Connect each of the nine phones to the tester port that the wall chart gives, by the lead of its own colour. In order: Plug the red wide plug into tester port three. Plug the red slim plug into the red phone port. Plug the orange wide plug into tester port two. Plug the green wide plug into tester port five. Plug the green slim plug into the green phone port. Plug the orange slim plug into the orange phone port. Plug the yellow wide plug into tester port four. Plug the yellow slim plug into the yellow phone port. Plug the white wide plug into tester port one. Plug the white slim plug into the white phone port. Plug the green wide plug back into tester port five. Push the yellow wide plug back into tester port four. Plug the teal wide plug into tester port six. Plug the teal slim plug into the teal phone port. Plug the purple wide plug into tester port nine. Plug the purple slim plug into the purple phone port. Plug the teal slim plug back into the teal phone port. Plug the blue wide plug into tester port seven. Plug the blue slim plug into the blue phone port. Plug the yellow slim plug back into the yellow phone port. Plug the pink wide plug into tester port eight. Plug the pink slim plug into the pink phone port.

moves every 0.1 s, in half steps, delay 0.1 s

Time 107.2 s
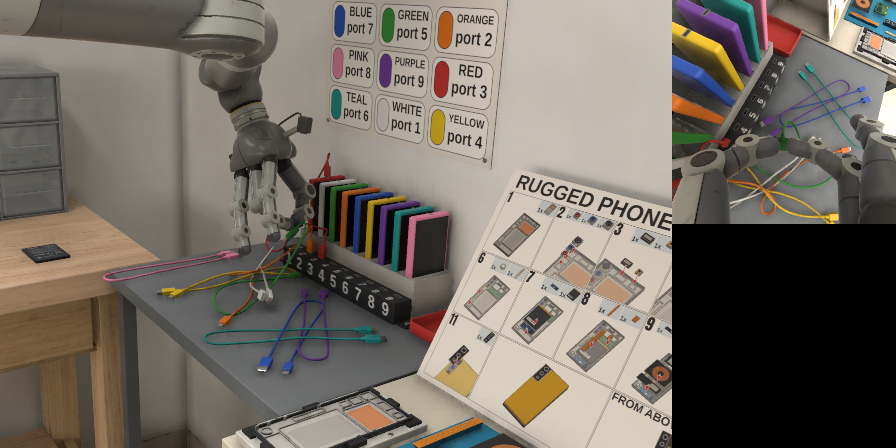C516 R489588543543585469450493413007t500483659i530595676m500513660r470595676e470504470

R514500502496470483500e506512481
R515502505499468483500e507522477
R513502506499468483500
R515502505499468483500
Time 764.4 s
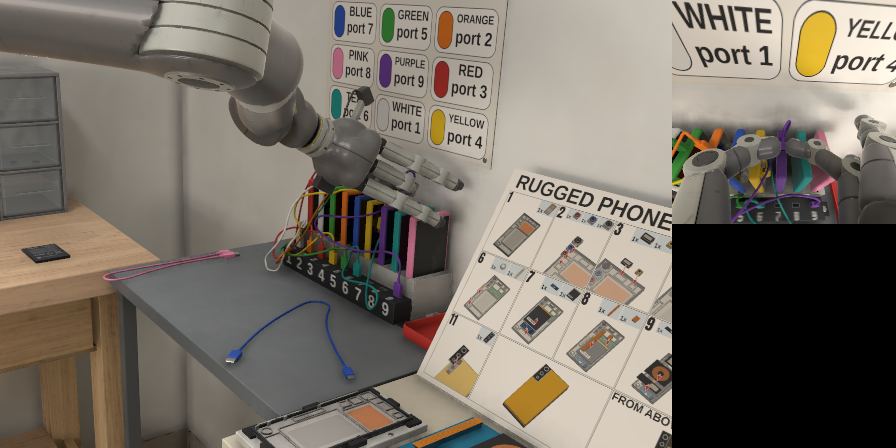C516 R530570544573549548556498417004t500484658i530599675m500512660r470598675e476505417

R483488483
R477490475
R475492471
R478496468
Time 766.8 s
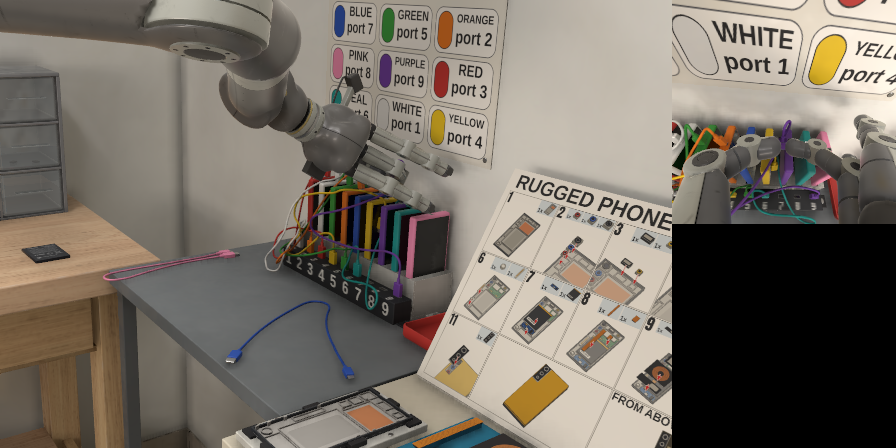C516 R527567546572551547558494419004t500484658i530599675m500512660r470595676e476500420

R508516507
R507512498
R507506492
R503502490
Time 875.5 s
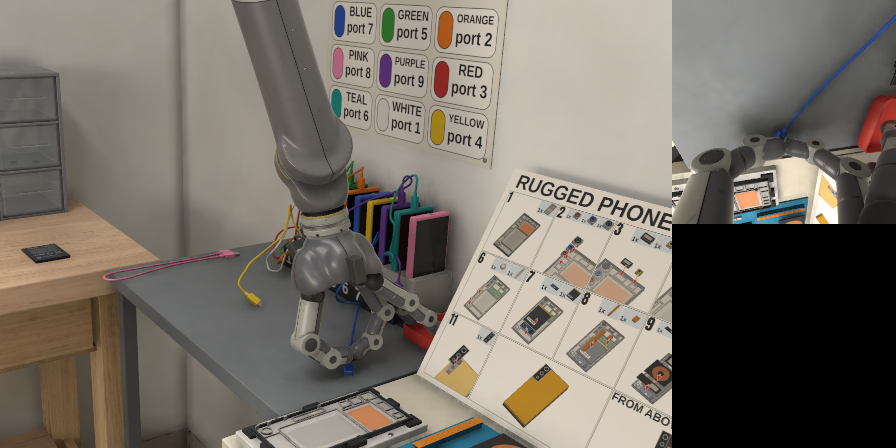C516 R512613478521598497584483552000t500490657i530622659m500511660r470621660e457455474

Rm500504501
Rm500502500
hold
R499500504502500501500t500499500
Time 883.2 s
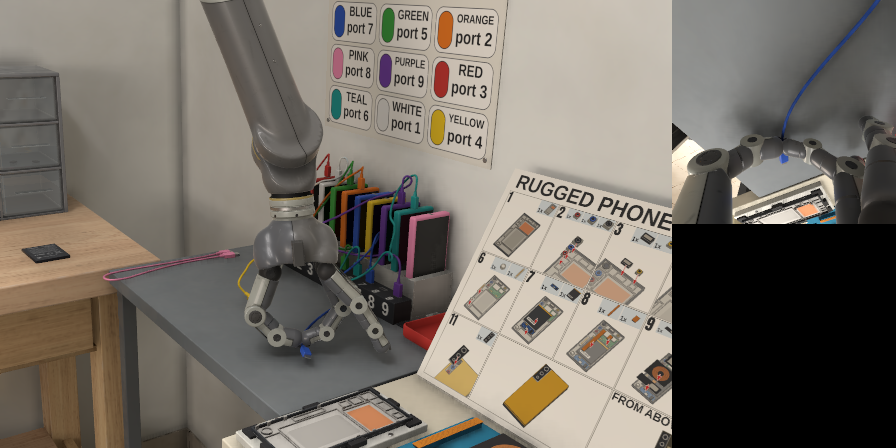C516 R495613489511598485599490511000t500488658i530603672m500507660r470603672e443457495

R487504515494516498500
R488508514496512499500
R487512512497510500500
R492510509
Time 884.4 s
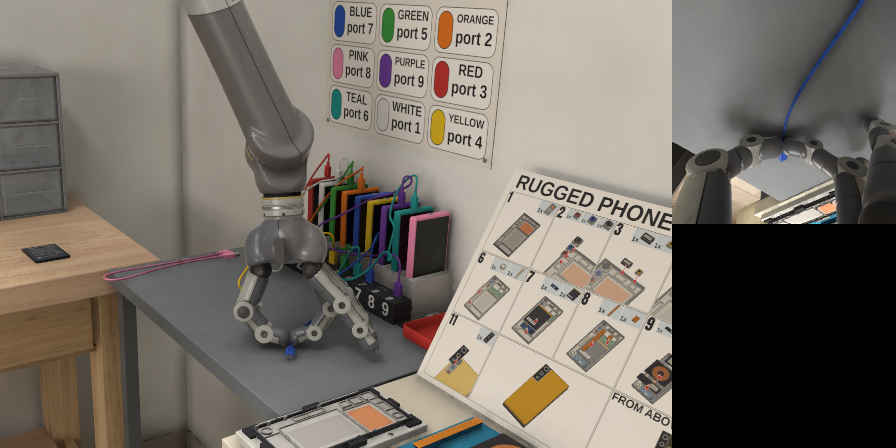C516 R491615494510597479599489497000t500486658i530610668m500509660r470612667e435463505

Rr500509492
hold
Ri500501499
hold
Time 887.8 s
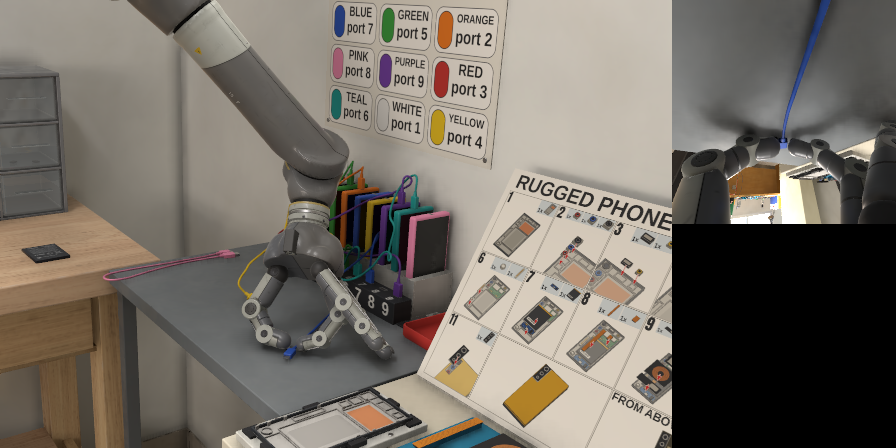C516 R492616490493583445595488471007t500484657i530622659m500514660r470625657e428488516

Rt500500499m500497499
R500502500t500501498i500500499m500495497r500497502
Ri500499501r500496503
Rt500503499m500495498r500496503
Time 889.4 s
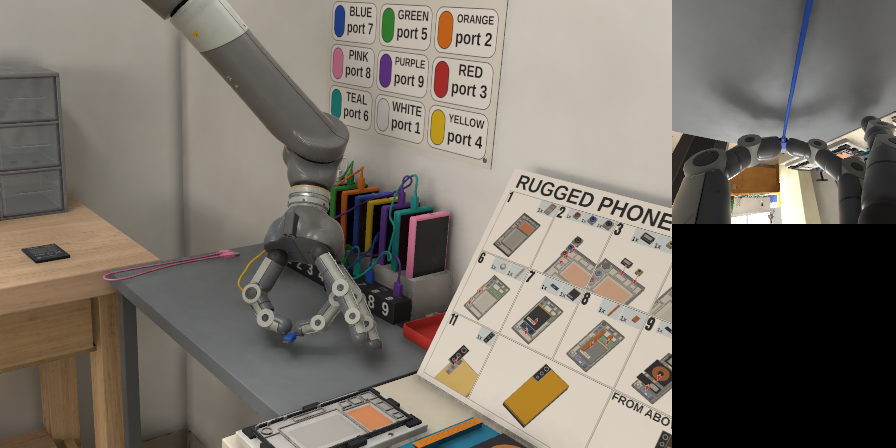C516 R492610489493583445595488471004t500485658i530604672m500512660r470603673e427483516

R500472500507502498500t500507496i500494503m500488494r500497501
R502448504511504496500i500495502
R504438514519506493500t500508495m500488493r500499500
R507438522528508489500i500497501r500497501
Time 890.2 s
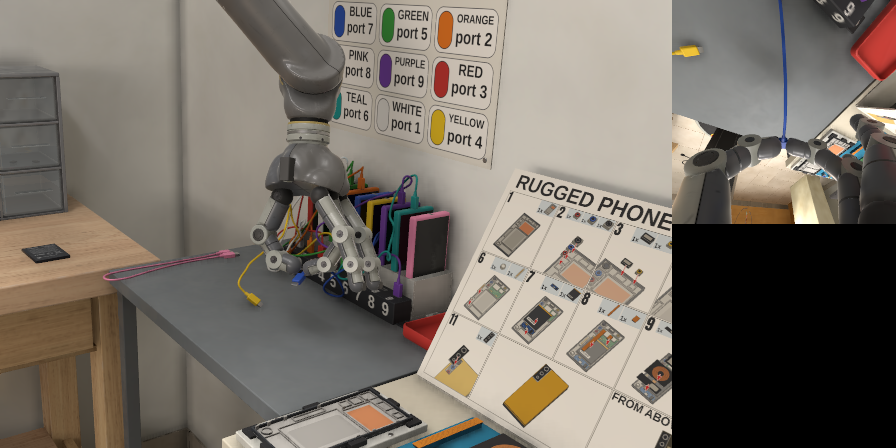C516 R494589498500596473590488458004t500485658i530594676m500512660r470595676e424456508

R510442532530510486500
R508444536530510486500t500510494m500484491
R510448540531510485500t500508495m500488493
R511450539530510484500m500487492
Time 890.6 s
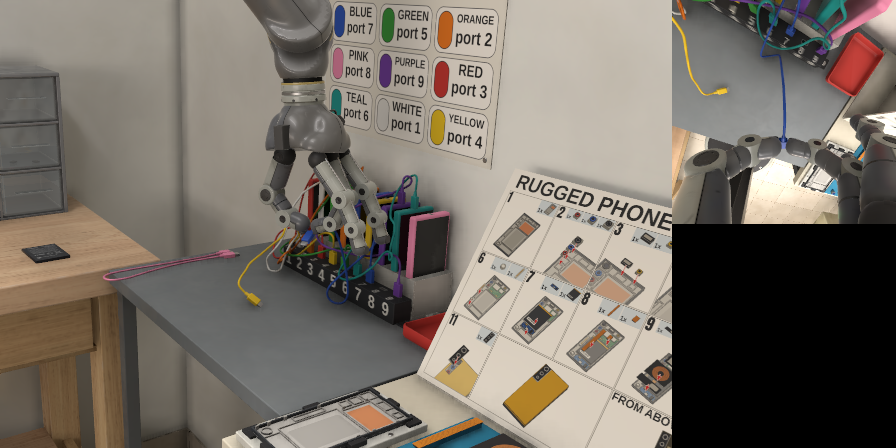C516 R497576506510599496585489449004t500485658i530594676m500512660r470594677e421439498

R512452542528510482500t500510494m500484491
R513454546530510481500t500509494i500499501m500487492
R512456550530510481500
R512460547527510481500t500510494i500500501m500484491
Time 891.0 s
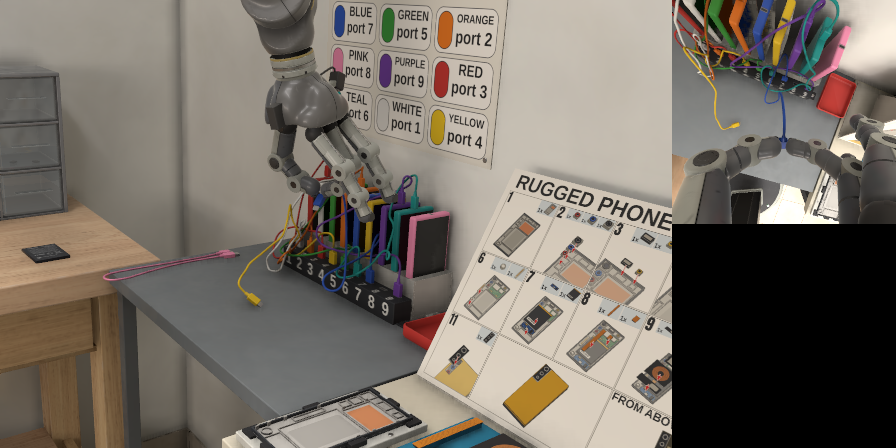C516 R500566517524596517579490440004t500485658i530594676m500512660r470594677e419428487

R510472538521508484500t500512493i500501500m500482489
R508480531516504487500t500513492m500480487e517484459
R508486528515504489500t500515490m500478485e522488459
R506486526513504490500t500512492i500499500m500482489r500498501
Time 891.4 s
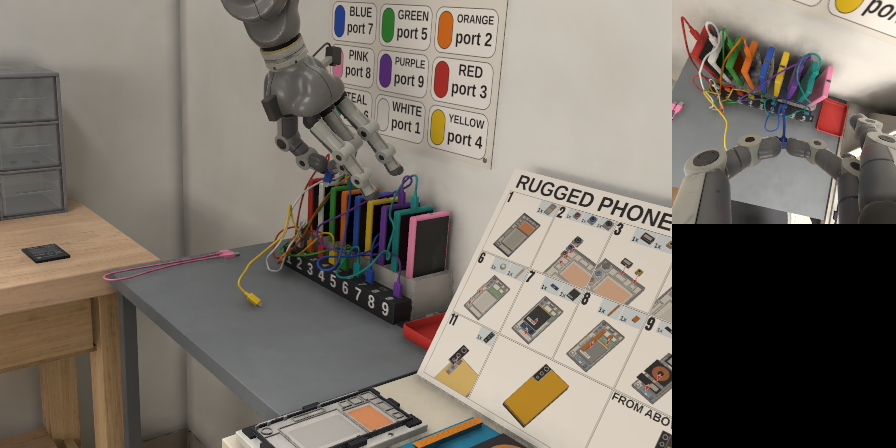C516 R502560525536589529575491434004t500485658i530595677m500512660r470594677e421422478

R503492521509504492500t500509494i500498500m500486492r500497501
R504492520509504492500t500511493i500499500m500483490r500499500
R507492519509502492500i500499500
R508488518509502492500
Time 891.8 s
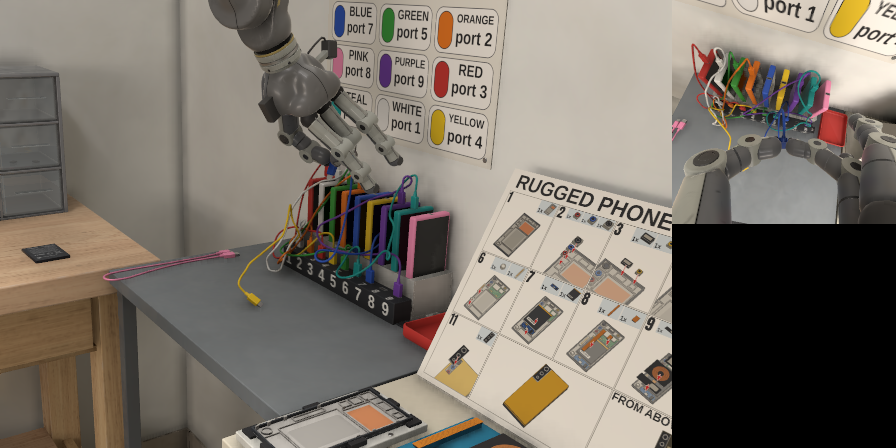C516 R503558530543584533572491431004t500485658i530593677m500512660r470592677e428421468

R506488521509502492500t500513492i500501500m500481488r500502500
R503492521508502494500t500510494i500500501m500485491r500500501
R506496526511504491500t500508495i500499500m500488493r500499500
R512496542519506484500i500499500r500499500
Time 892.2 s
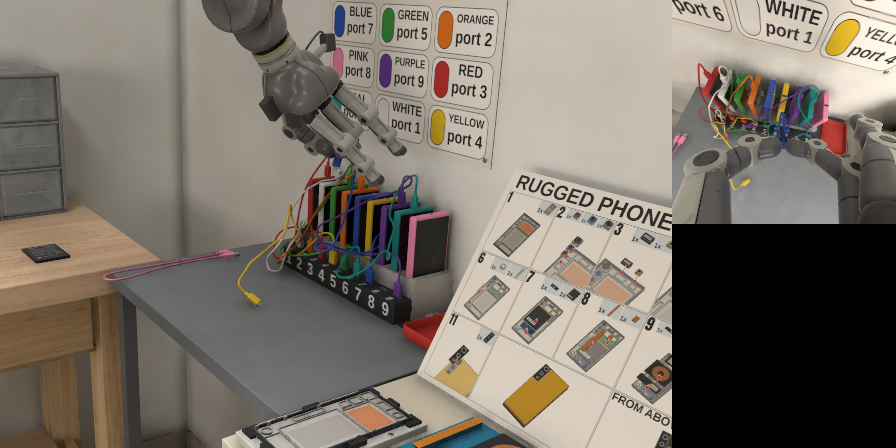C516 R505556534548579537570491429004t500485658i530593677m500512660r470594677e437423458

R517498560524508478500t500509494i500501499m500486492r500501499
R519506569524510476500t500511493m500484490
R517516572524510476500t500512492i500502499m500482489
R516520567524508476500t500514491m500479487
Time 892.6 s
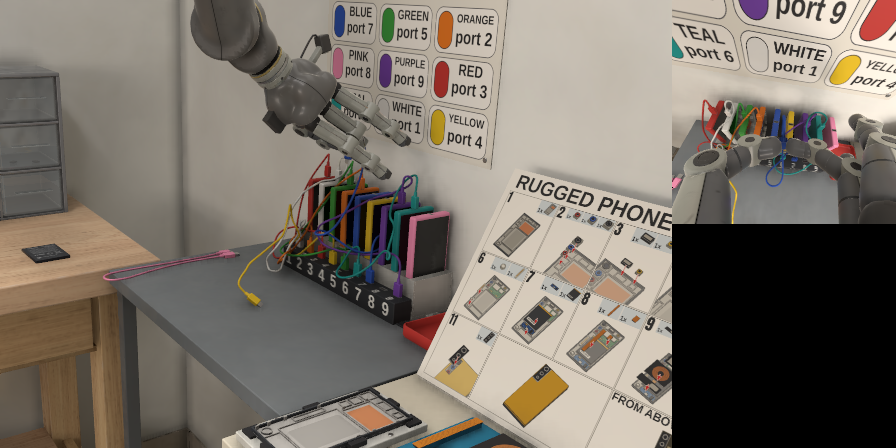C516 R509556548563564545563492423004t500485658i530593677m500512660r470593677e449433455

R518522555518506479500t500515490m500477485r500501500
R520522541510504488500t500516489m500476484
R522520530
R524518524
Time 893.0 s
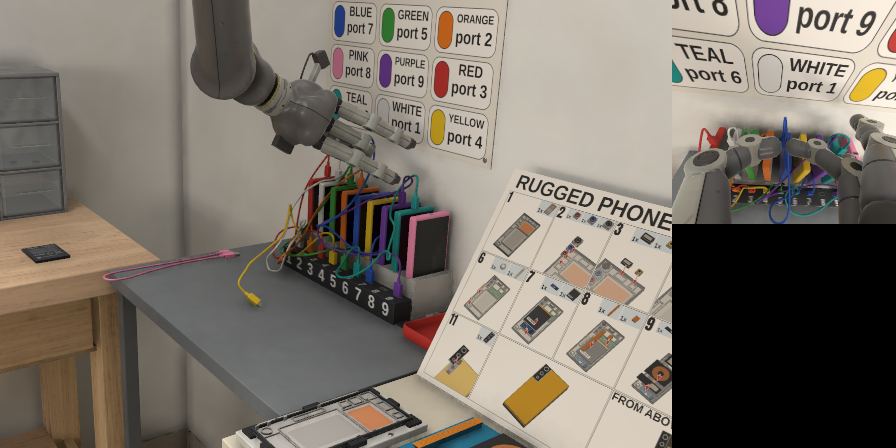C516 R514560559571551548559493420004t500485659i530594676m500512660r470595676e458448462

R523516517501500498500
R511510509t500515490m500478486r500499500
Rt500511492i500498501m500484490r500497501
R500498500t500508495i500497501m500488494r500497501
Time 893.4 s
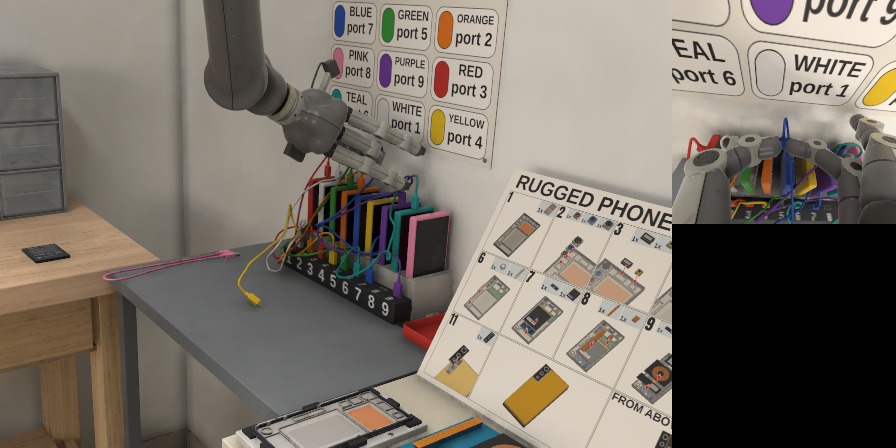C516 R518563562572550549559493420004t500485659i530594676m500512660r470594677e460453465

Ri500498501r500499500
R501502498498500499500i500501500m500487493r500501500
R502508491495502496500
R505516485494504495500
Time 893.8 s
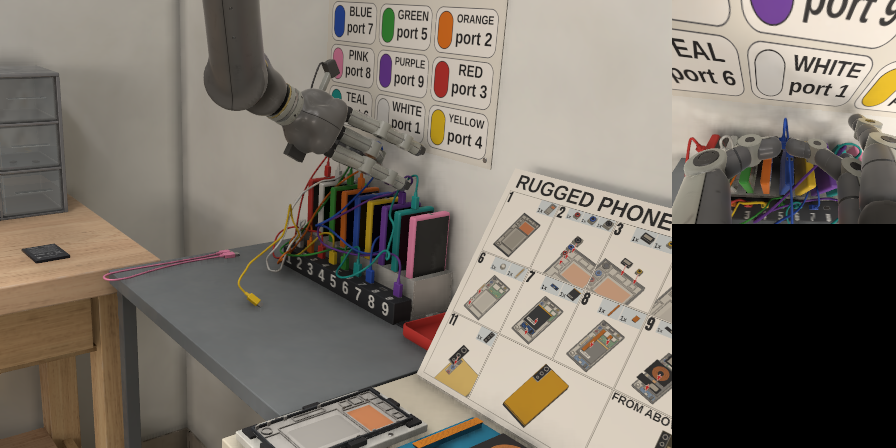C516 R518563562572550548559492419004t500485659i530593677m500512661r470593677e460453465

R506520484494504495500
R506520487494504495500
R502520494495504496500
R500518500497502497500
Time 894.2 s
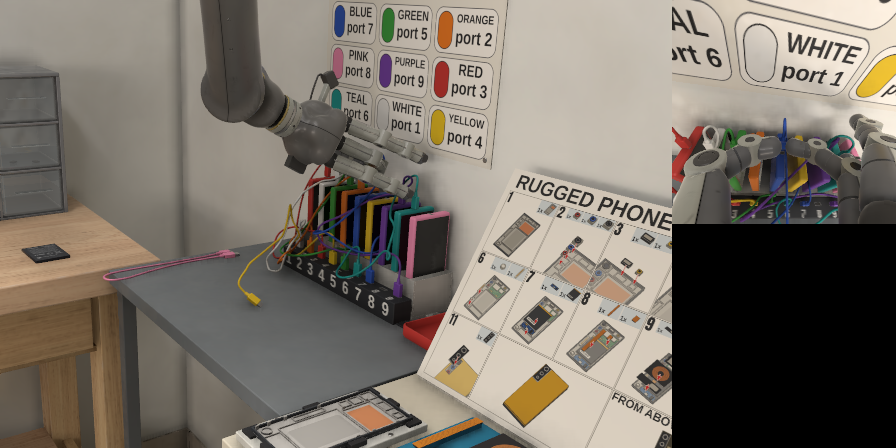C516 R519567559575549544556486418004t500485659i530594677m500512661r470594677e460455468

R500510500
hold
hold
hold
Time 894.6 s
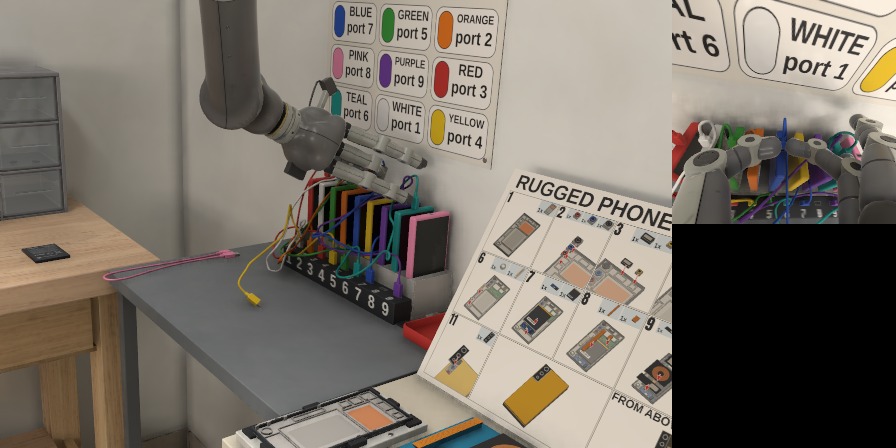C516 R519569558576549543555485418004t500485659i530594677m500512661r470594677e460457469

R500504500
R500508500
R500508500
R500506503
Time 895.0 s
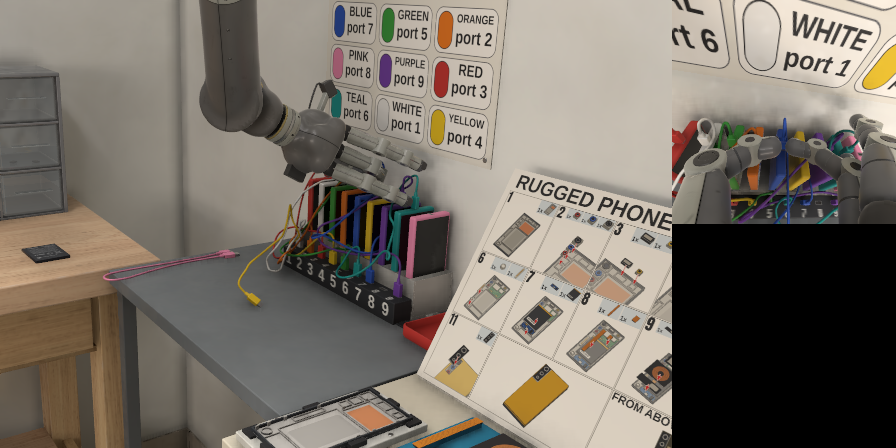C516 R519570559576549543555485418004t500485659i530594677m500512661r470594677e460458469

R503504503
R502504501
Rt500510494m500485491r500501499
Rt500512493i500501499m500482489
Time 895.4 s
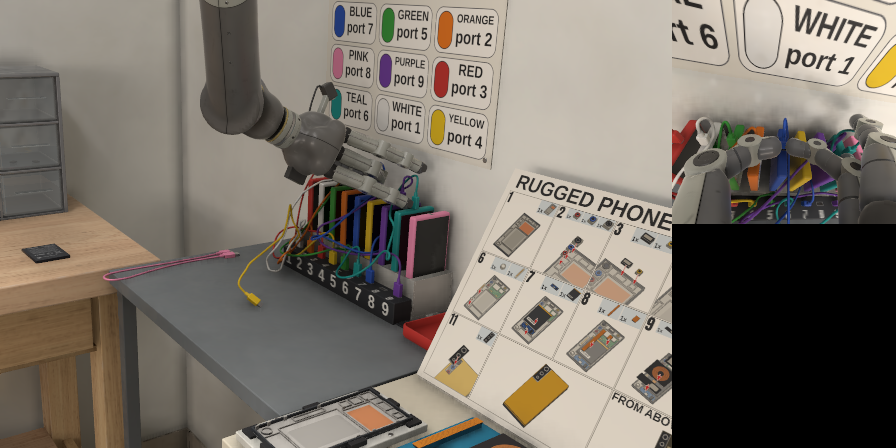C516 R519571559576549543555485418004t500485659i530594677m500512661r470594677e461459470

Rt500513492m500480487
Rt500515491m500478486
Rt500517489m500475483
R502504501
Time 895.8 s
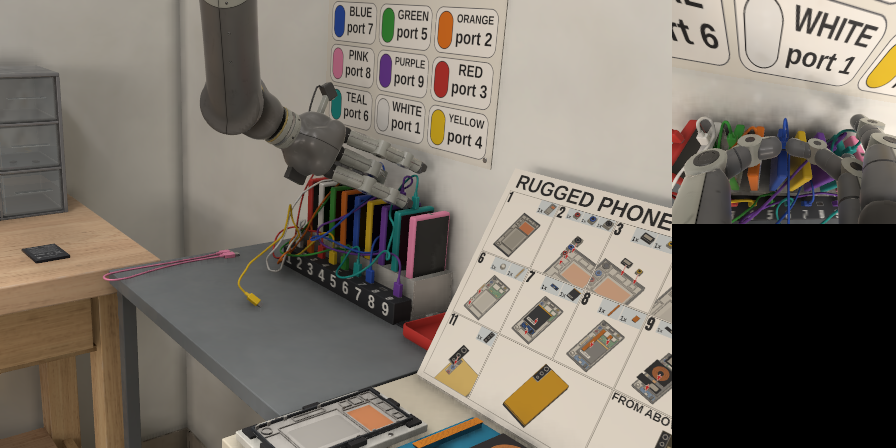C516 R519571559576549543555485418004t500485659i530595676m500512661r470594676e461459470

hold
R501506498
R501508498
R500510500
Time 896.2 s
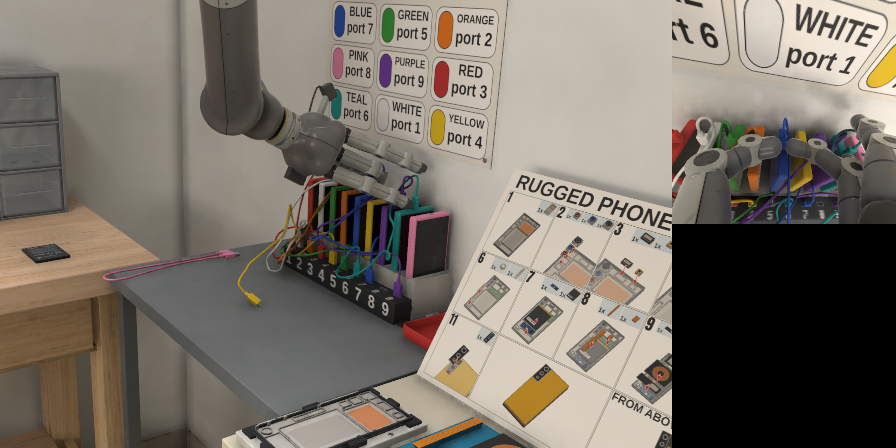C516 R519571559576549543555485418004t500485659i530595676m500512661r470595676e461459470

R500512500
R503514500
R503516500
R500518500
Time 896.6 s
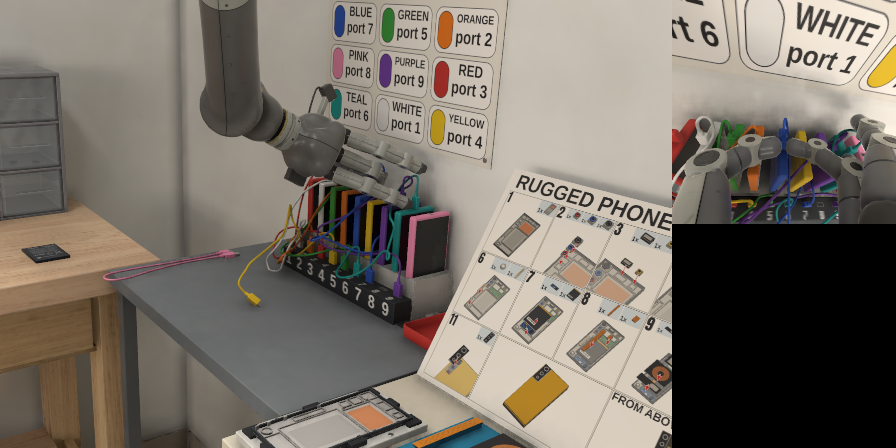C516 R519572559576548543555484418004t500485659i530595676m500512660r470595676e461459470

hold
R501518498
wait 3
R501520498
R503522497
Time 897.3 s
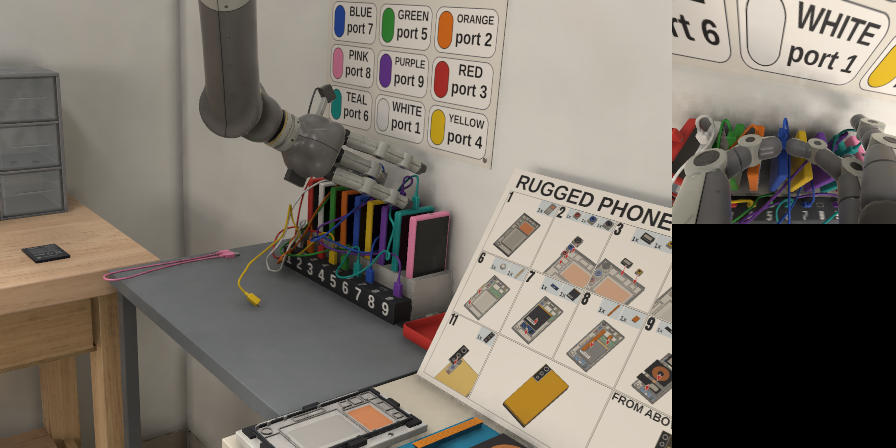C516 R519572559577548543555484418004t500485659i530595676m500512660r470595676e461460471

R501522498
R501522498
hold
hold
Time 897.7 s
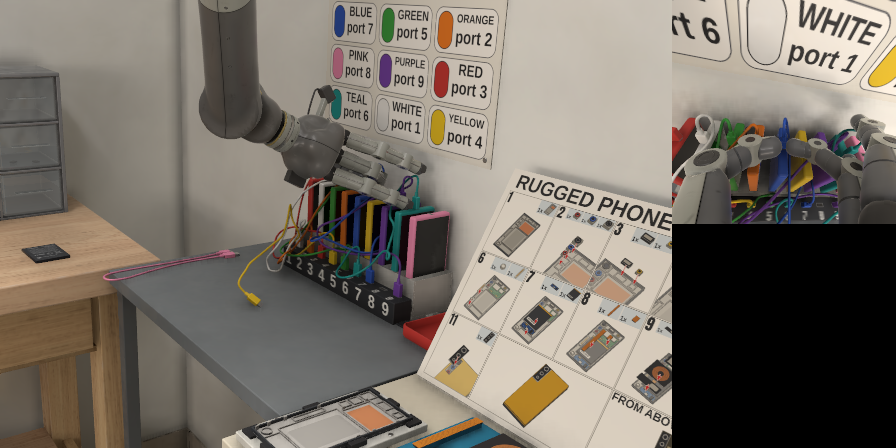C516 R519572559577548543556483418004t500485659i530595676m500512660r470596675e461460471

hold
R501514498t500513492m500480488e507506492
R500506500t500504498m500493497r500499500e505502491
Rt500499500m500501500r500501500
R500506500t500498500m500502500r500501500
Rt500497500m500503500r500500501
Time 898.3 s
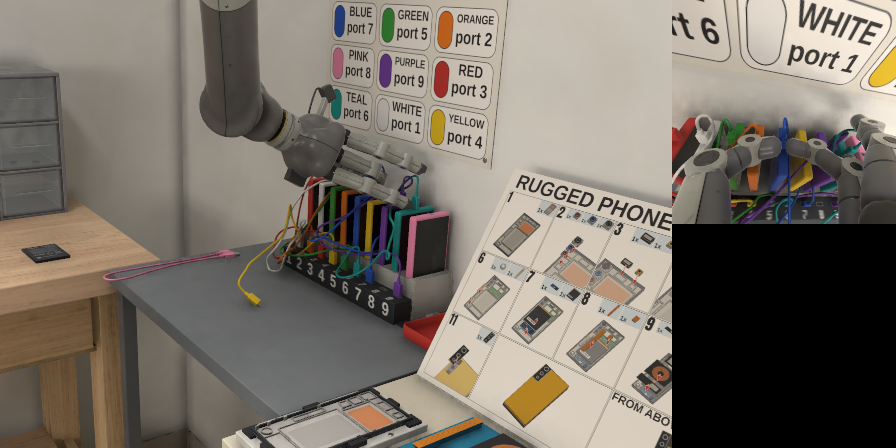C516 R519572559576548542556484418004t500485659i530595676m500512661r470596675e461460470

Rr500499500
Rr500499500
Rt500498500
hold
Rt500498501
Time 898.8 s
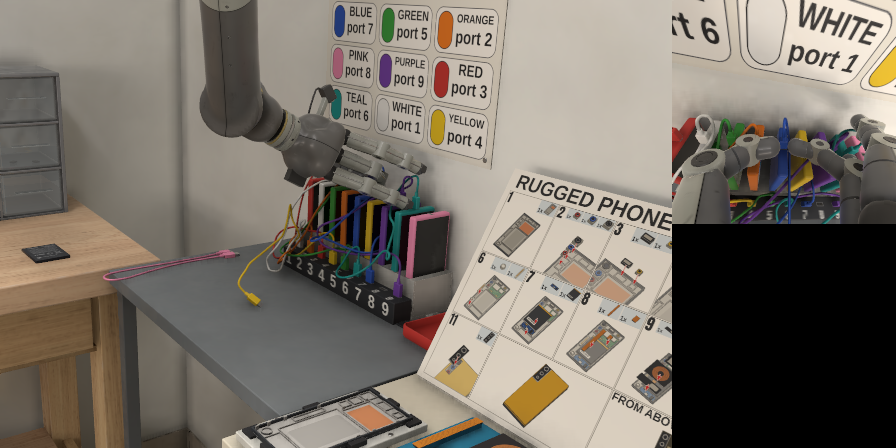C516 R519572559576548543556484418009t500482658i530595676m500515661r470596675e461460470

Rt500498501
Rt500498501
R500504500t500495501m500503500r500499500
R500502500t500495501
R500500500t500495501m500502500
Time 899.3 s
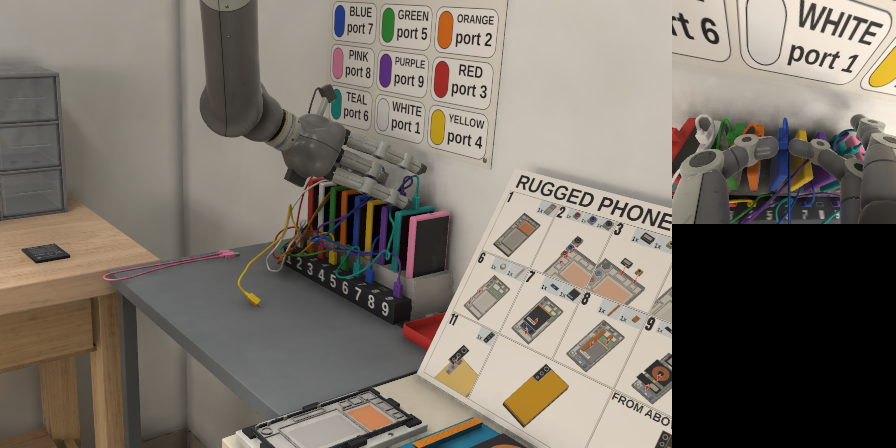C516 R519572559576549543556484418012t500481658i530595676m500516661r470596675e461460470

Rt500496501
Rr500500501
hold
hold
Rt500499501
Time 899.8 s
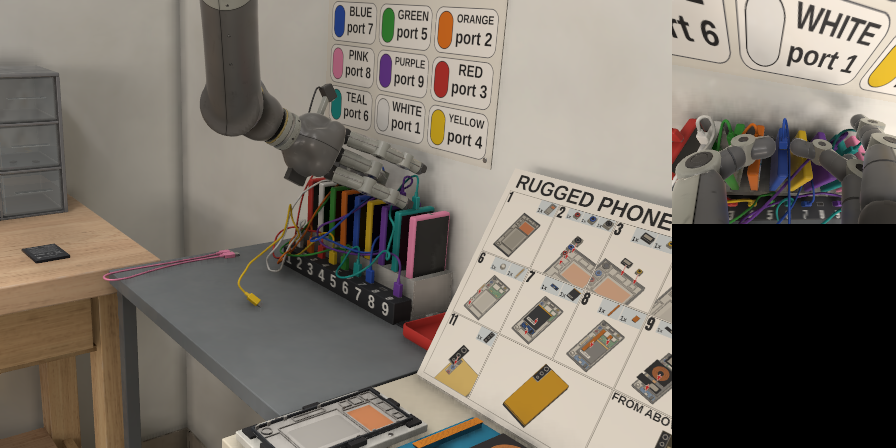C516 R519572559576549543556485418016t500478658i530595676m500518661r470596676e461459470

hold
R500502500503500503500t500500501
R501502498506498505500r500500499
R501502498508496507500
R503504497510496506500t500500501r500498500
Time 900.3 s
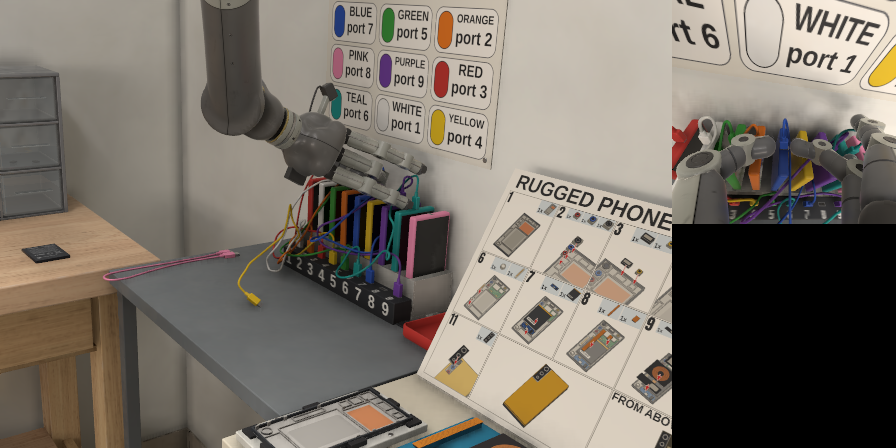C516 R519571559575549545557487419016t500478659i530595676m500518661r470597675e462459468

R504504498512496508500t500501500
R503506497511494509500
R503508497511494509500r500496502
Rt500501499
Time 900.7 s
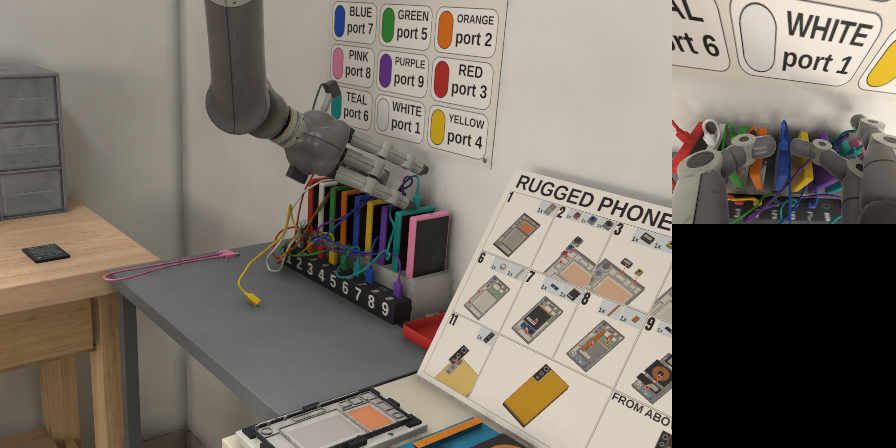C516 R519570559572549549560493420016t500478659i530595676m500518661r470599673e463459464

R506512500508498507500
R504514501r500495503
hold
Rr500493504
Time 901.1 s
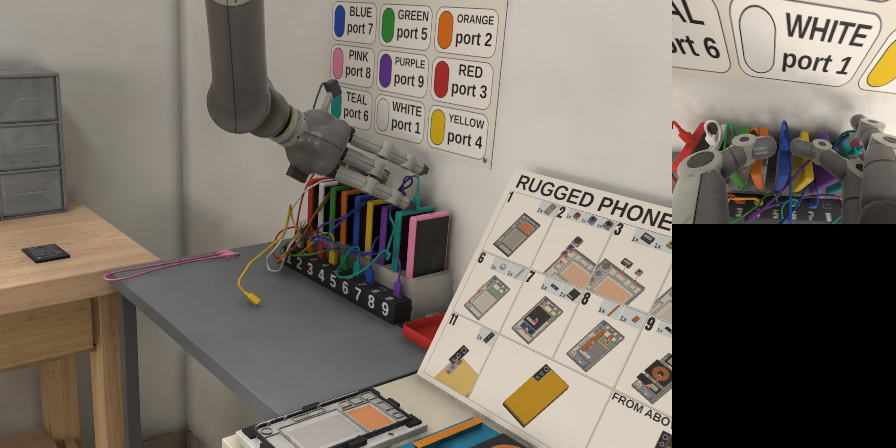C516 R519570559571549550560493420015t500479659i530595676m500518661r470600673e463459464

R504512498t500499500i500508496m500502500r500498502
R504508498505498504500i500519490r500509496
R504502498502498501500i500520488m500501499r500511494
R503496497501498498500t500500499i500518488r500513493
R500488497500498497500i500512491r500512492
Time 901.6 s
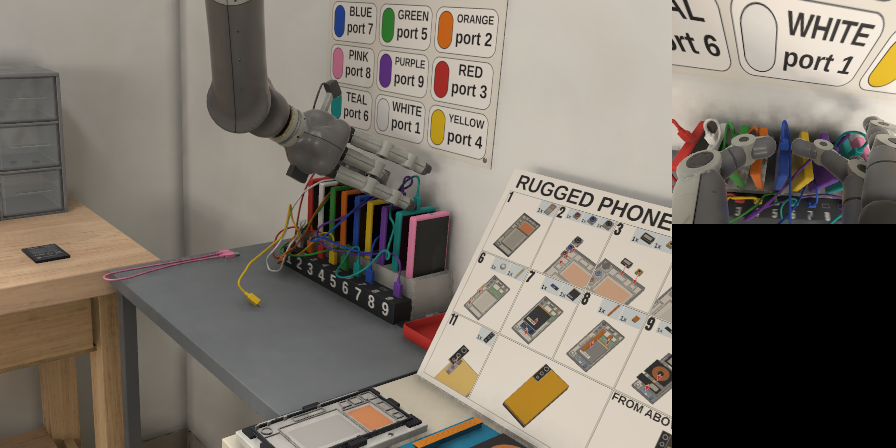C516 R519570559571550549560492421017t500478659i530611668m500519661r470606671e463458464

Ri500508493r500515489
R500498500500500500500i500504496r500510492
R500502500i500503498
Rr500503497
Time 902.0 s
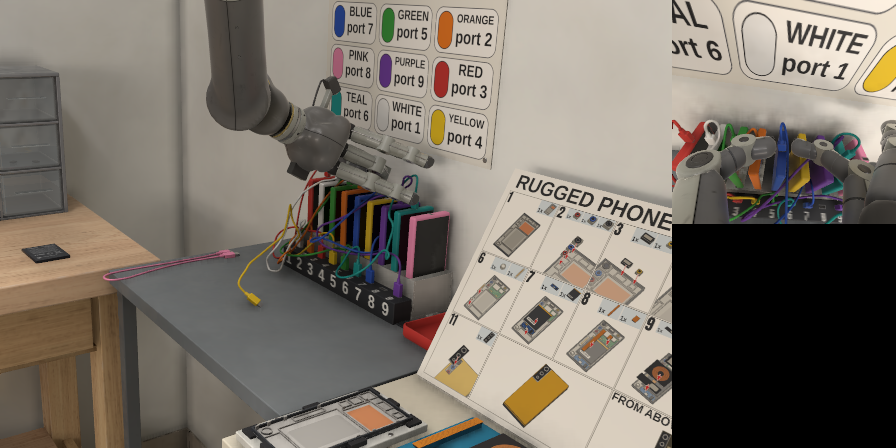C516 R519569558572549549561491421017t500478658i530622658m500519660r470622659e462457464

hold
Rr500501499
hold
hold
R502504501503500503500t500501500m500499500
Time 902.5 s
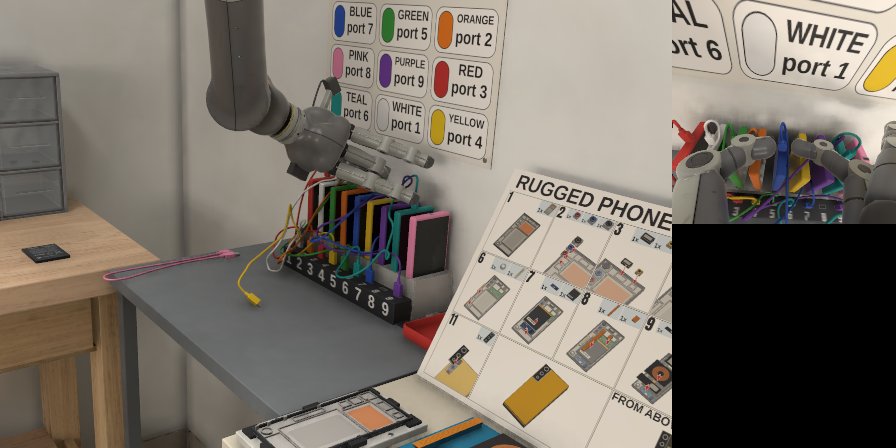C516 R519569559572549549561491421017t500478658i530625657m500519660r470625657e462457464

R500510503505502504500t500503499i500497503m500495498r500496503
R500514503506502505500t500501499i500499500m500498499r500499500
R502512504507502504500t500504498i500497502m500494497r500496504
R502506501t500501500i500501499m500499500r500502498
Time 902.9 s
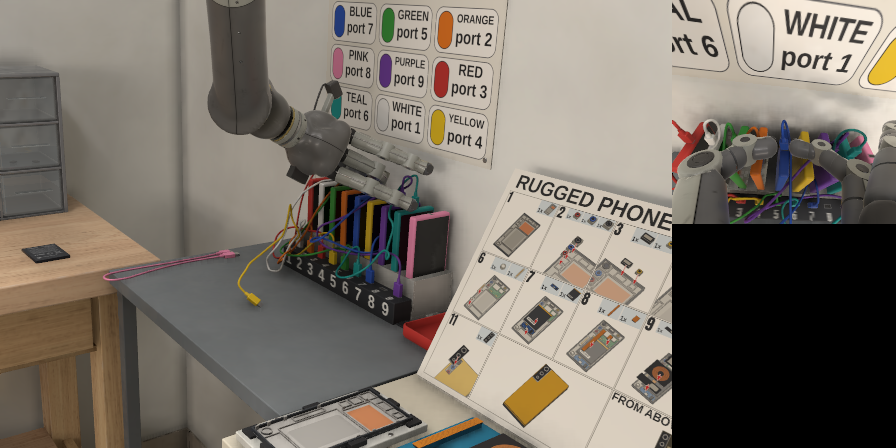C516 R519571559571550550560495420012t500480657i530623659m500516659r470622659e464459463

Rt500503499i500497502m500496499r500496503
Rt500499501i500503498m500503502r500502498
Rt500499501
Rm500504502
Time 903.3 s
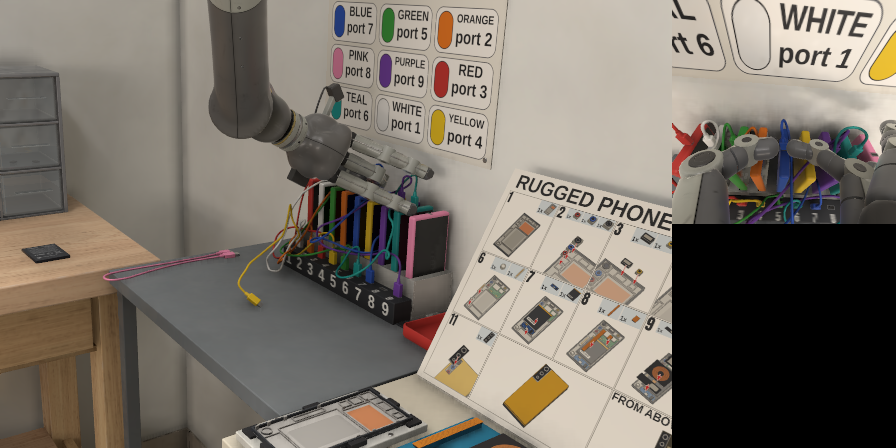C516 R519571559571549551559496420008t500482657i530622659m500513658r470619662e464460463

Rt500505501m500496501
Rm500496501
Rt500505500m500495500r500502498
Rt500505500m500495500
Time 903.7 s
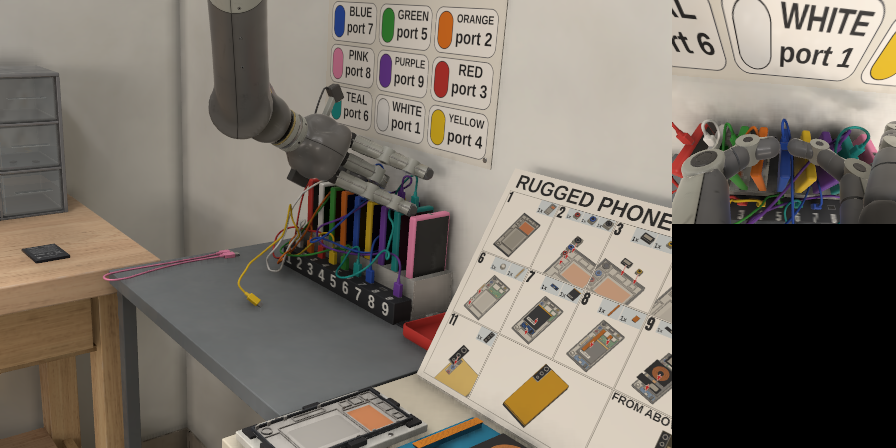C516 R519572559571549551560497420006t500484658i530625657m500514660r470623659e464460463

Rt500502498i500499501m500495497
Rt500508495i500496503m500485491r500499501
Rt500513490i500492507m500477484r500495504
Rt500515490i500492506m500475483r500492506
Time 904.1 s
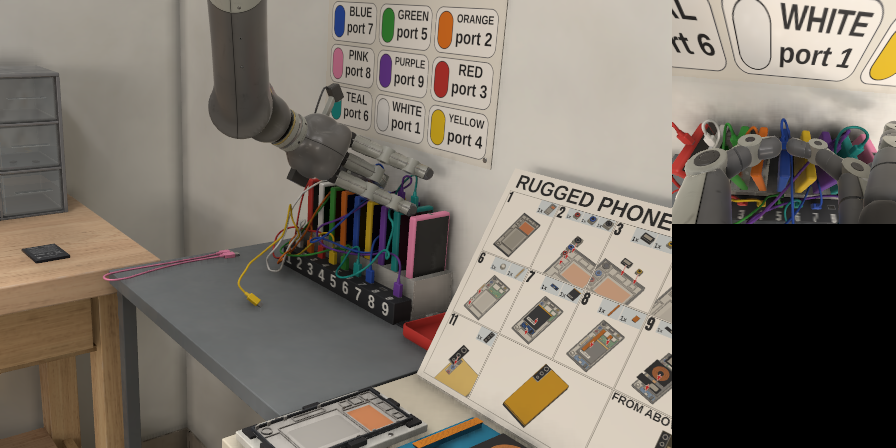C516 R519571559571549551560497420004t500485659i530623658m500513661r470622660e464460463

Rt500516489i500492506m500474483r500491507
Ri500492506
Ri500492505m500475483r500492506
R500504500t500517488i500492505
